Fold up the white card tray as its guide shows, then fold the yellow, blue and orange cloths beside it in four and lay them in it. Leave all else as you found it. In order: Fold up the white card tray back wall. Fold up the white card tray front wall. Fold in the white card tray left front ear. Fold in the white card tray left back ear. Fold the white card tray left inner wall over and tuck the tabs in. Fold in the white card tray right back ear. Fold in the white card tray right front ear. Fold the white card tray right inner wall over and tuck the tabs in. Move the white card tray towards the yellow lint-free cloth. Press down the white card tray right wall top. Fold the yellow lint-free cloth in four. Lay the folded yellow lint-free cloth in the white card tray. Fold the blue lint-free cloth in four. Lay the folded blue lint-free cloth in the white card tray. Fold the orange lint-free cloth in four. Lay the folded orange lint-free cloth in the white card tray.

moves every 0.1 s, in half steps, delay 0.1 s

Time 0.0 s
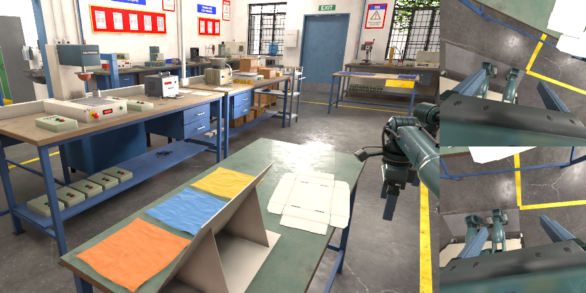C520 R664606477500600500542500591110e738561488 L615603425499600500541500591110e605560352

hold
B501499500
B502496499
B504492498
B506488497
B508485496
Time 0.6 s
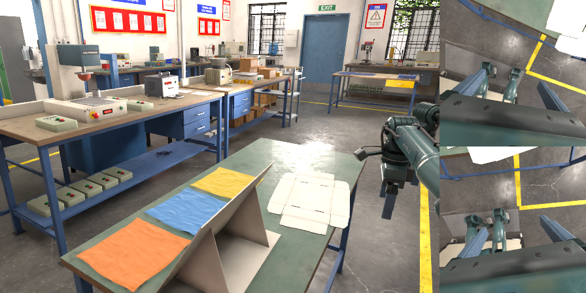C520 R664605479500600500542500591110e738561490 L615603427499600501541500591110e605560354

B510481496
B512478495
B513474494
B515472493
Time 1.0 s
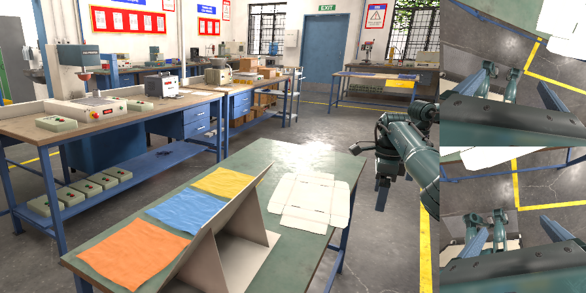C520 R665605488500600500543500590110e739561498 L615603437499600501542500591110e605560364

B516469493
B517467492
B518465492
B519463491
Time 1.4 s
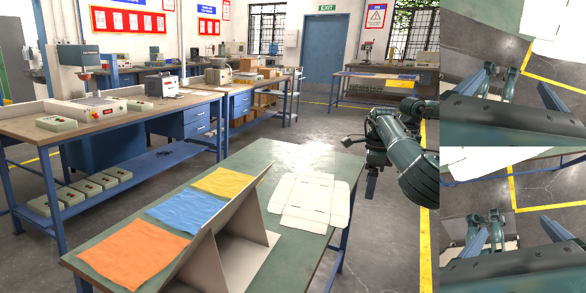C520 R667606503500600500545500589110e741561512 L616603454499600501544500590110e604560381

B520462491
B520461491
B520461491
B520461491
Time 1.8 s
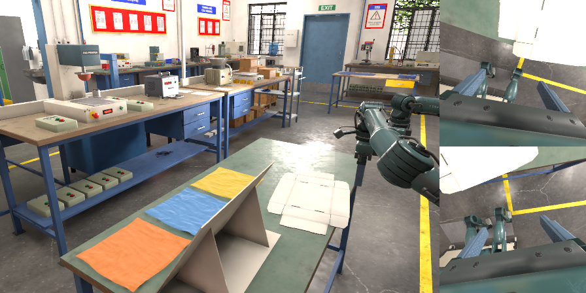C520 R670606523500600500548500588110e744561529 L618603474499600500547500588110e603560402

B521461491
B520462491
B519463491
B518464492
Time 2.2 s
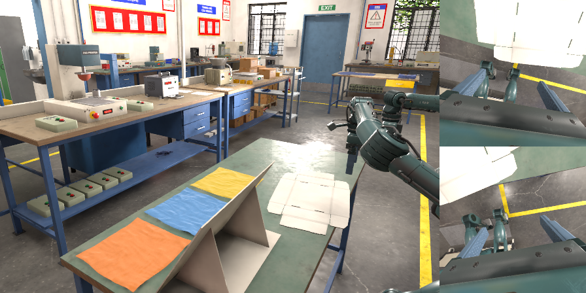C520 R673606542500600500550500587110e748561547 L620604496499600500549500587110e604560423

B518466492
B517469492
B515471493
B513474494
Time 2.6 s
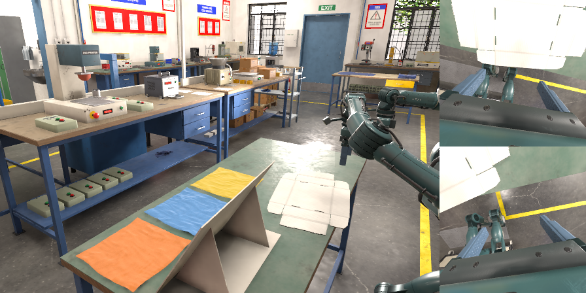C520 R677606560500600500552500585110e751561562 L622604514499600500551500586110e604560442

B512477495
B510481495
B508484496
B507487497
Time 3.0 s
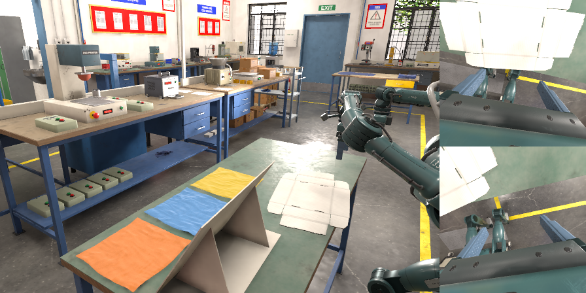C520 R679606571500600500554500584110e754561572 L624604527499600500553500585110e605560455

B505491498
B503495499
hold
hold
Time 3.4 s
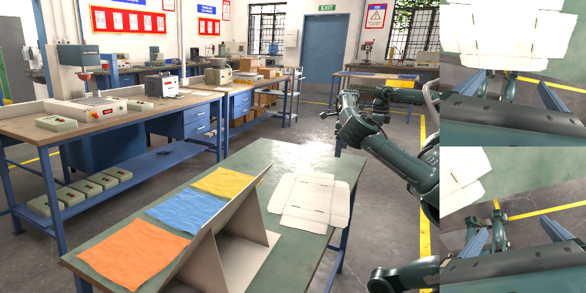C520 R681606576500600500554500584110e755561577 L625604532499600500553500585110e605560460

hold
R500498500 L500498500
R500490500e500490500 L500490500e500488500
R500476500e500476500 L500476500e500476500
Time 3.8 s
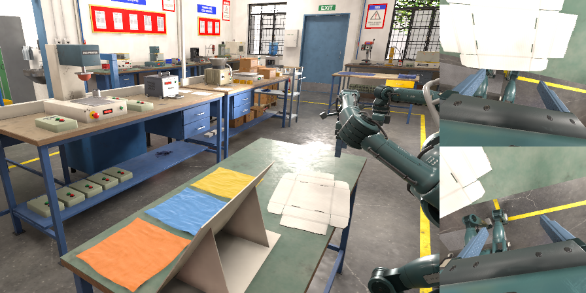C520 R681605576500600500554500584110e755561577 L625603532499600501553500585110e605560460

R500462500e500464500 L500462500e500464500
R500452500e501456498 L500452500e502458501
R500450500e499454498 L500450500e502456501
R500456500e500456500 L500456500e502458501
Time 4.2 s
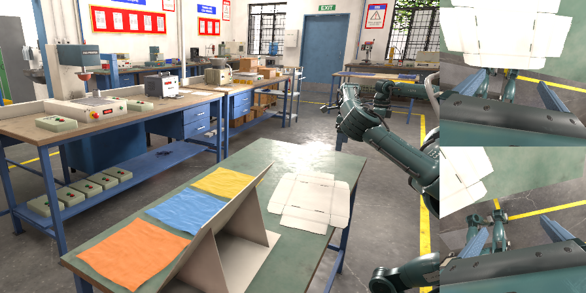C520 R681598576500600500554500584110e755554577 L625596532499600501553500585110e606553460

R500458500e500458500 L500456500e500458500
R500458500e500458500 L500456500e500456500
R500456500e500458500 L500458500e500456500
R500458500e500458500 L500460500e500458500
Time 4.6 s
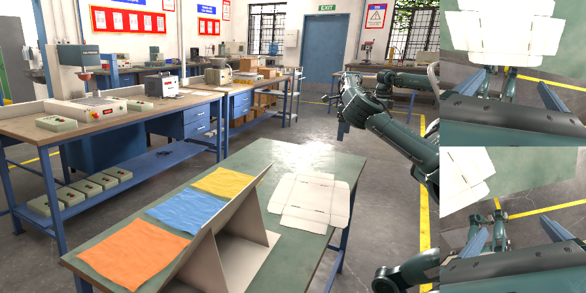C520 R681588576500600500554500584110e755545576 L625586532499600501553500585110e606544460

R500460500e500458500 L500460500e500460500
R500462500e500460500 L500460500e500460500
R500462500e500460500 L500462500e500460500
R500460500e500460500 L500460500e500460500
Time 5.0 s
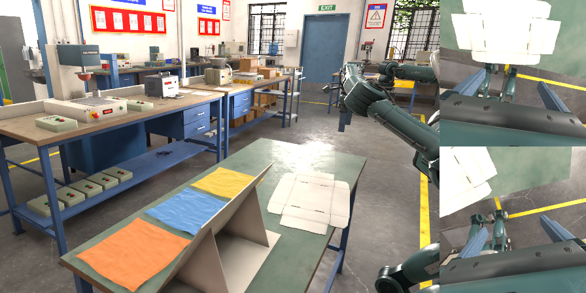C520 R681579576500600500554500584110e755536576 L625577532499600501553500585110e606535460

R500460500e500460500 L500460500e500460500
R500460500e500460500 L500462500e500460500
R500468500e501464502 L500468500e498462499
R500480500e501472504 L500478500e496472499
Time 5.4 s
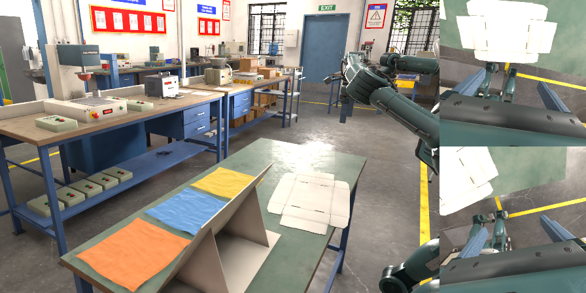C520 R681571576500600500554500584110e755527576 L625569532499600501553500585110e606527460

hold
L500500500
hold
hold
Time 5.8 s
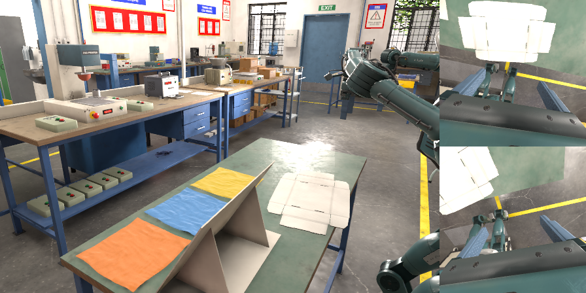C520 R681568576500600500554500584110e755524577 L625566532499600500553500585110e605523460

hold
L479500488500486500500
L456500473500474500500
L445498466500468500500
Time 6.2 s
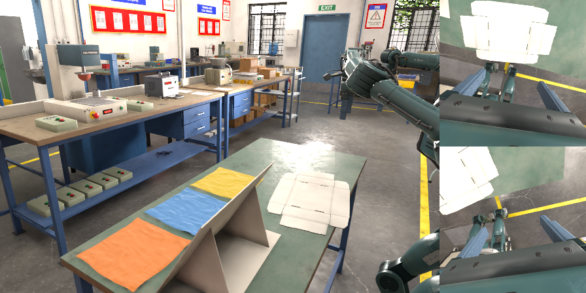C520 R681568576500600500554500584110e755524577 L622566530499600501547500588110e604523459

L445498466500468500500
L447500466500468500500
L447500466498468499500e484496462
L447500466498468499500
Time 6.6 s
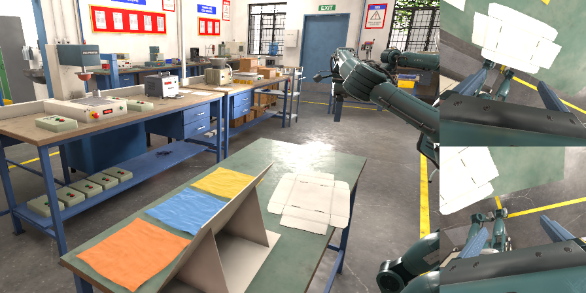C520 R681568576500600500554500584110e755524577 L610566523500600501525499597110e599523451

L447498466500468500500
L447498466500468500500
L447498468500468500500
L447500468499468502500
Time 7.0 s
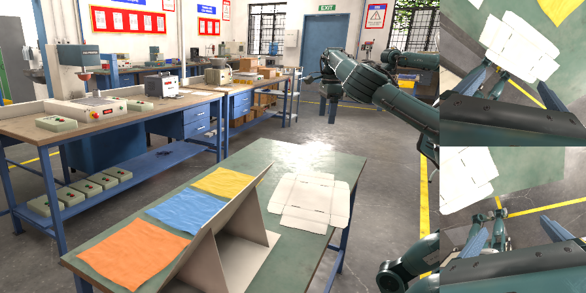C520 R681568576500600500554500584110e755524577 L599566516500600500502500600110e596523443

L447500466499468502500
L447498466500468500500e494496469
L447498466500468500500
L449498467500468500500
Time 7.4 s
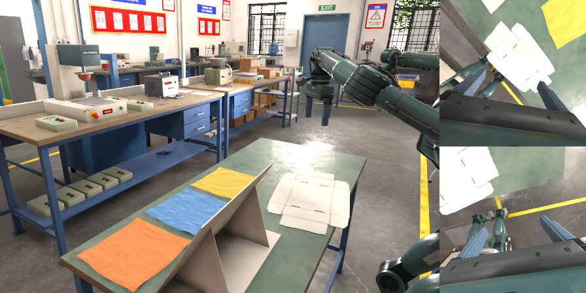C520 R681568576500600500554500584110e755524577 L587566509500600500477500597110e593524436

L447500466498468499500
L447500468498468499500
L449500469500468500500
L447500466500468500500
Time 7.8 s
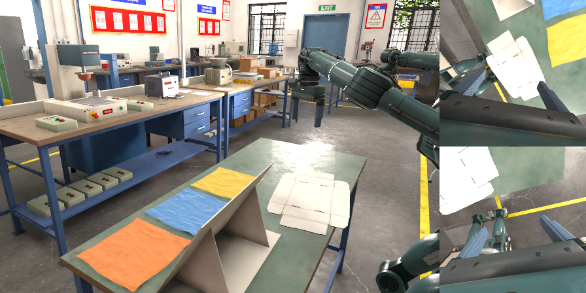C520 R681568576500600500554500584110e755524577 L576566502500600500455500589110e592524431

L447500466500468500500
L447500466499468502500e499498483
L447500466499468502500
L447500466499468502500
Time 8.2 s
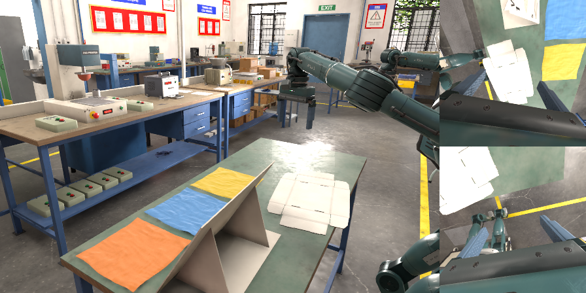C520 R681568576500600500554500584110e755524577 L565566494500600500435500576110e591525426

L448504464499468504500
L449506460498470506500
L449506459500470508500
L448506456499470510500
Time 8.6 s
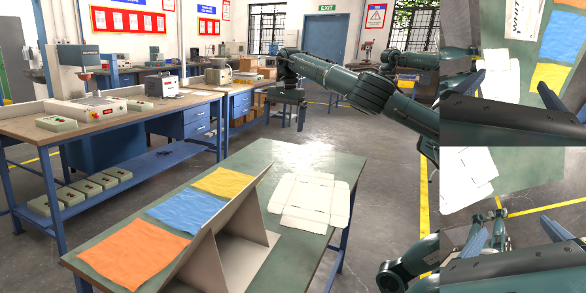C520 R681568576500600500554500584110e755524577 L553566486497600499419498559110e590526423

L448508456499468510500e500498479
L449510454499468512500
L449508454499470512500
L449510452497470512500
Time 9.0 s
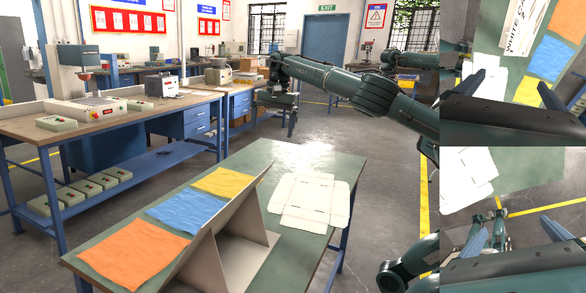C520 R681568576500600500554500584110e755524577 L542568477490599497408491538110e590527418

L449510454497470512500
L449510454499470512500
L449510452499470512500
L449510452497468512500e501502496
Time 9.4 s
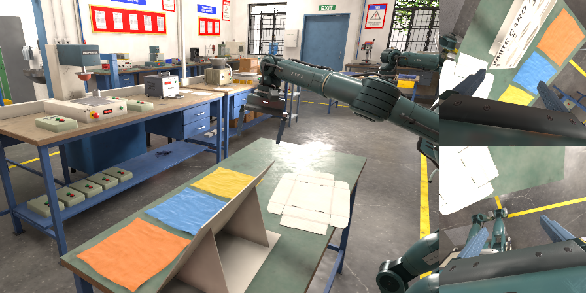C520 R681568576500600500554500584110e755524577 L531570467483598493403484517110e589529415

L451510453497468512500e500502500
L453510453499470512500e497506497
L454514451499470512500e497508497
L454518451499470512500
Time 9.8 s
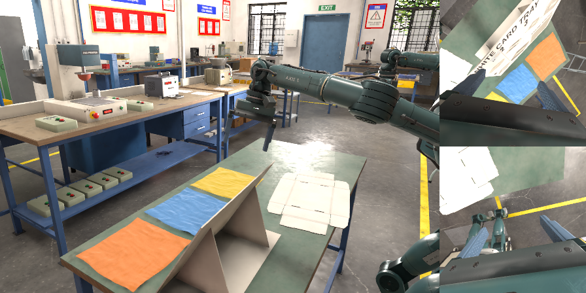C520 R681568576500600500554500584110e755524577 L521573456477596487403476495110e589530414

L455520452497472512500
L459524453497472510500
L462526452499472510500
L462526452499472512500
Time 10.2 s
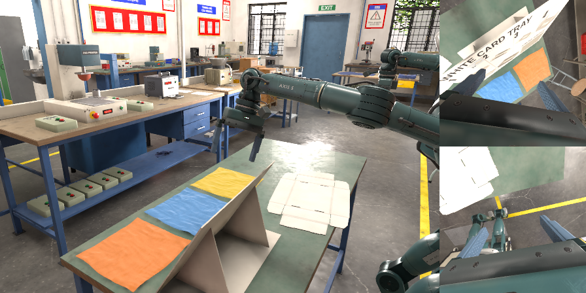C520 R681568576500600500554500584110e755524577 L511577446473594480409469474110e588533415

L462526450497470512500
L462526452497470512500
L464526452499472512500
L464526452499472510500
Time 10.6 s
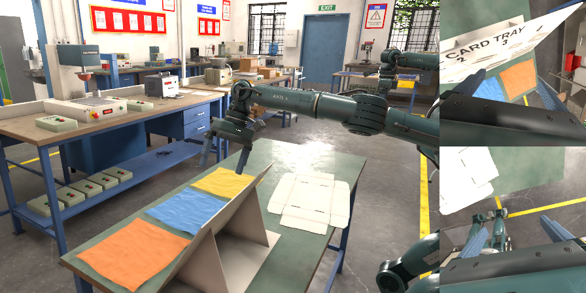C520 R681568576500600500554500584110e755524577 L503583435471591472419461456110e586537416

L465524455499474510500
L479516473498484506500
hold
hold
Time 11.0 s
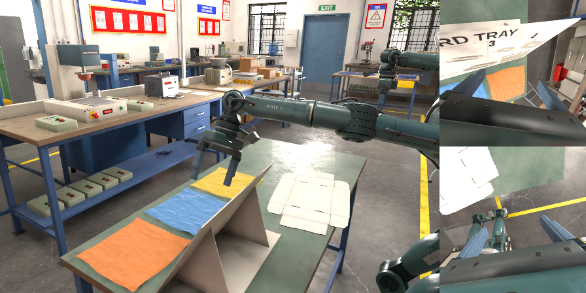C520 R680568576500600500554500584110e755524577 L497587428470590467429456445110e585543421

L500500500499500502500
hold
hold
L500498500
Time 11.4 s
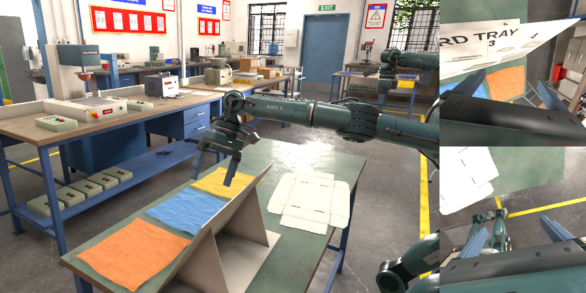C520 R681568576500600500554500584110e755524577 L497587428470589467429456445110e585543421

R502502501
R502506501498502499500
R503510503494504500500
R505516504491506502500e508512502
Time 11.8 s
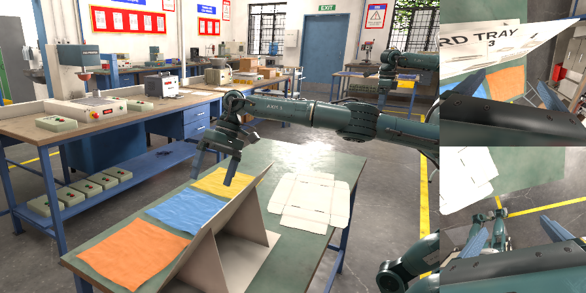C520 R681569576500600499555501584110e755524577 L497587428470589467429456445110e585543421

R507524504489508501500e510514503
R508530502487510501500e511520505
R508536500484510499500e510528507
R509542498481512501500e513532506
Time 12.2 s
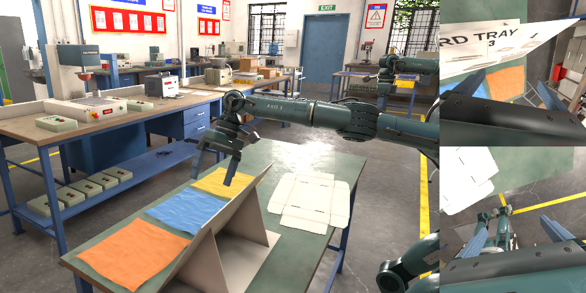C520 R682574577499599490560509579110e757528578 L497587428470589467429456445110e585543421

R507546496479512502500e514538508
R507550491477512502500e512542510
R504552487475512501500e512546510
R499554483472512504500e510552509
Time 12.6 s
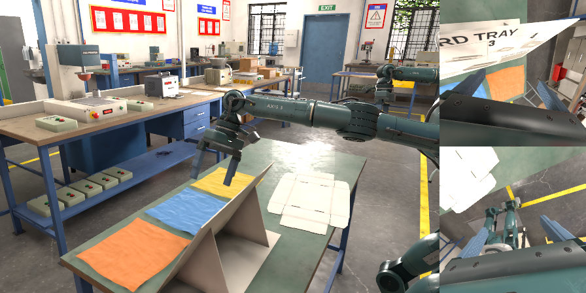C520 R684585575497596474567522571110e760536580 L497587428470589467429456445110e585543421

R491550479469508506500e507556510
R482544476470504512500e501560511
R468534474470502517500e499566512
R454518472473496523500e487568517
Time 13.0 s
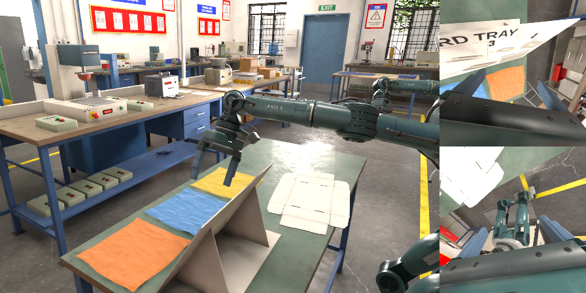C520 R681595571488588453568541561110e762548582 L497587428470589467429456445110e585543421

R446506472475492528500e477562516
R439494474479488529500e470556517 Le500500500
R435486473481486530500e460552518
R428482469483484531500e446544520
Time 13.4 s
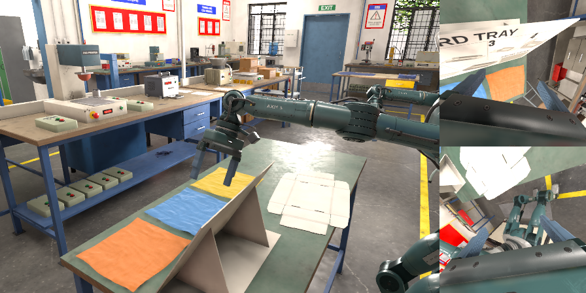C520 R670596565476575438554564556110e758561585 L497587428470589467429456445110e585543421

R424488466487482525500e440538520
R421494465492482521500e423530522
R416510459497484512500e411524520
R413530456502488499500e395516518
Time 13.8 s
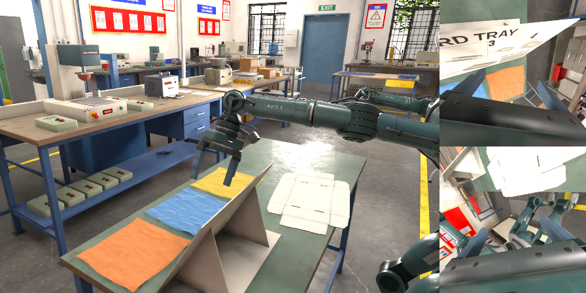C520 R653594558473564428534576555110e744570590 L497587428470589467429456445110e585543421

R411548454512490489500e388512512
R417560456519492485500e384502505
R426566460526494482500e387490497
R435568467530496482500e393482490
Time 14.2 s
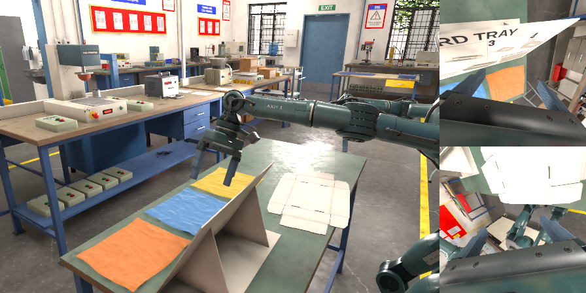C520 R634605548484573433535568565110e720573592 L497587428470589467429456445110e585543421

R442564471534496483500e399478484
R446558478537496486500e408472480
R451550488541498489500e415470476 Le499496504
R455540496540498493500e425470472
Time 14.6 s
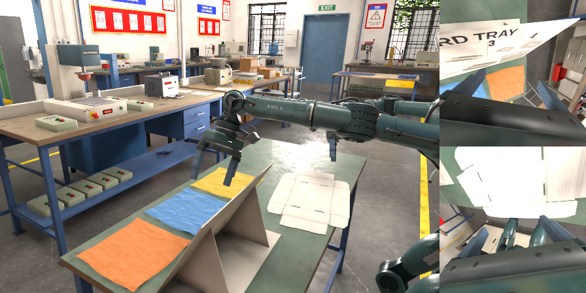C520 R622618543497589454540544581110e698568589 L497587428470589467429456445110e585543421

R460532501538498496500e432468470
R465526507536498498500e444466471 Le501502498
R468518512534498499500e451466474
R471514513529498500500e458472473
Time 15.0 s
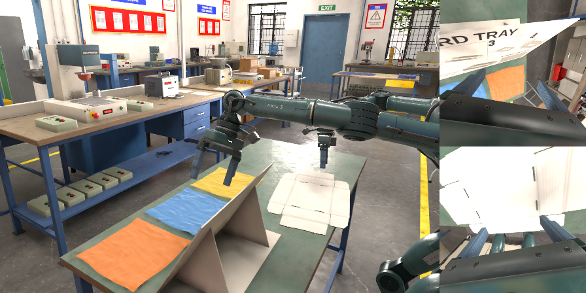C520 R614625543501598480539518590110e683561583 L497587428470589467429456445110e585542421

R475508514525500501500e471476479
R482504512520500502500e478482483
R487502509516500502500e483486487
R490502506e488488490
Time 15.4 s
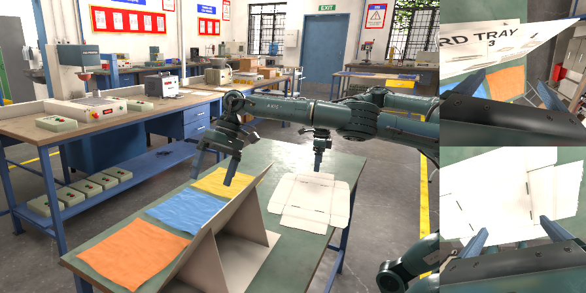C520 R609626546501600497539502592110e676556579 L497587428470589467429456445110e585542421

R495500503504500501500e497496497
hold
hold
hold
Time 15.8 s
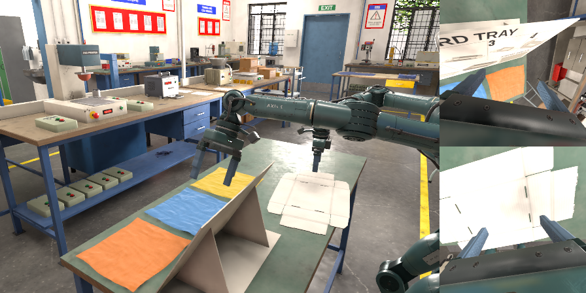C520 R608626547500600500539500592110e675555578 L497587428470589467429456445110e585542421

R500510500500500500494 L515490521502512494500
R500518500500500500488 L530478540501524490500
R501522498 L538470550501528490500
R499520498500500500494 L538472550501528490500
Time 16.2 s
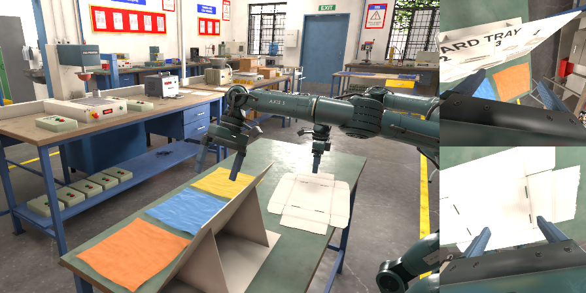C520 R608629547500600500539500592098e674556577 L501584433470591471422459453110e585540418

R496520499 L538474548503530488500
R498522499500500500494 L538474548503530488500e509474490
R500522500 L538474548501528490500
R498520499500500500494 L540474551501528490500
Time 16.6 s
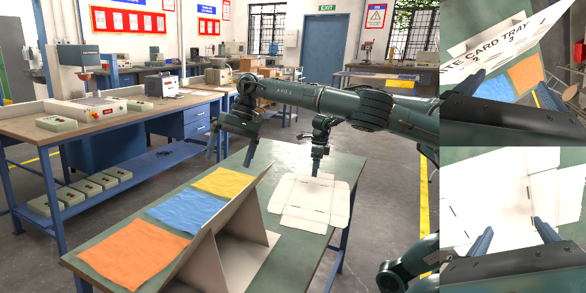C520 R608634546500600500539500592086e674558577 L510578444472593478411466471110e587534414

R498520501 L540476549503530488500
R498520499500500500494 L541480547503530488500
R498520499 L545484548501530488500
R498522499500500500494 L546488549501530488500
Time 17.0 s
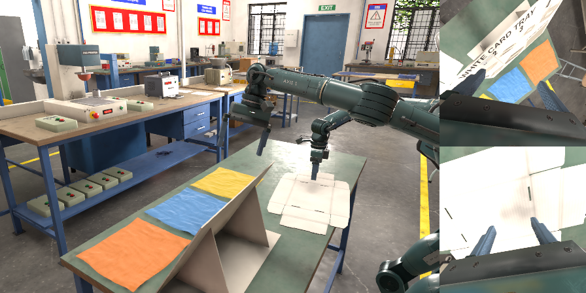C520 R607638546500600500539500592074e673561576 L519574454475596485404474491110e588531414

R498522499 L549490547501530488500e504486501
R498520499500500500494 L551494546501530488500e504488501
R498520499 L553494546503530488500e501492502
R498522499500500500494 L551496546503530488500e501496504
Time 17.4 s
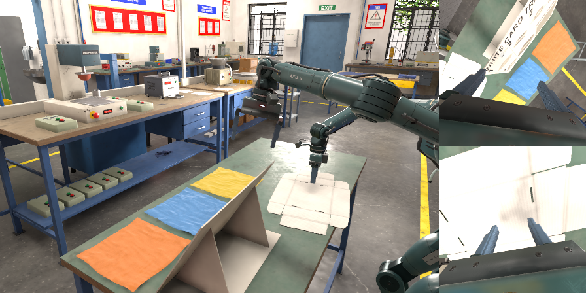C520 R607642546500600500539500592062e672563575 L529572464481598491402482513110e589529414

R498520499 L551496546501530488500e502496509
R498520499500500500494 L553496546501530488500e501496513
R498520499 L553496548503530488500e501496513
R498518499 L551496546503530488500
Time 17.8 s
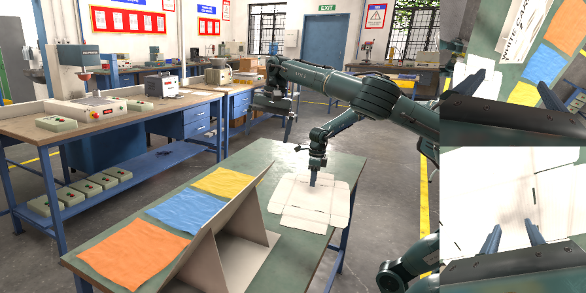C520 R606647546500600500539500592050e671566574 L541571474488599496407490534110e589528416

R500512500 L552496544501532488500
R500508500 L553498542501532488500
R500508500 L551500541501532490500
L546504534500530492500
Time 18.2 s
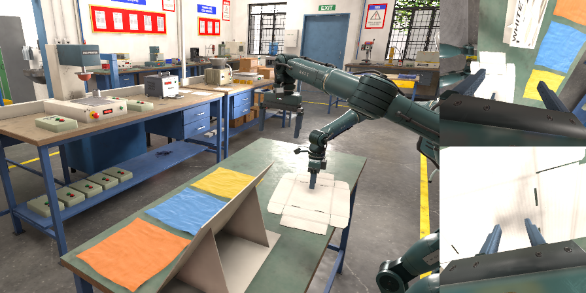C520 R606649546500600500539500592050e671567574 L552570484495600499417497555110e589528419

R500504500 L542508529502532492500
R500504500 L538514521502534494500
R500506500 L534518514501534498500e498502499
R500506500 L532522511501532498500e499500496
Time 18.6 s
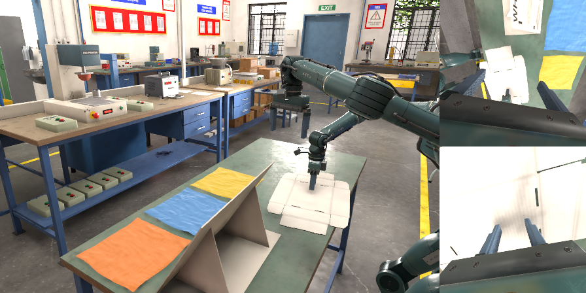C520 R606650546500600500539500592050e671568574 L561572489500600500433500574110e589529421

R500504500 L531522509501532498500
R500504500 L529524508500534500500
R500504500 L529524508500534500500
R500504500 L531524509500534500500
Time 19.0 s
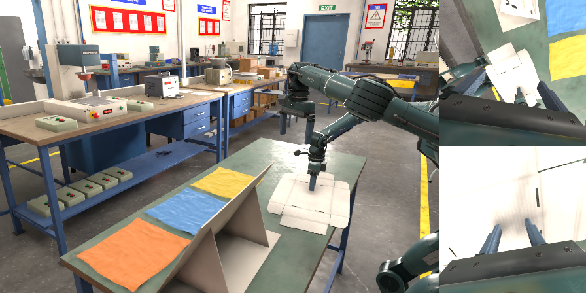C520 R606652546500600500539500592050e671568573 L567577491500600500453500588110e588530420

R500504500 L529524506500534500500
R500506500 L529524506500534500500
R500506500 L529524508501534498500
R500504500 L531524509501534498500
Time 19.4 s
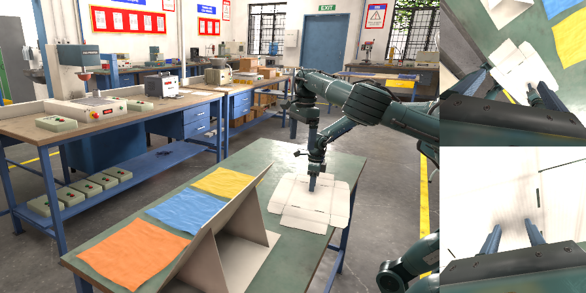C520 R606653546500600500539500592050e670569573 L574582493500600500477500597110e588532420

R500502500 L529524508500534500500
L529524508500534500500e499504502
L531524509500534500500
L531524507500534500500
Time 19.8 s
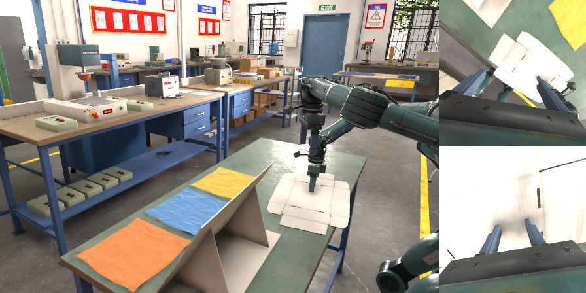C520 R606653546500600500539500592050e670569573 L580588495500600500502500600110e587534420

L529524506500534500500
L529524508500534500500
L529524508500534500500
L531524509501534498500
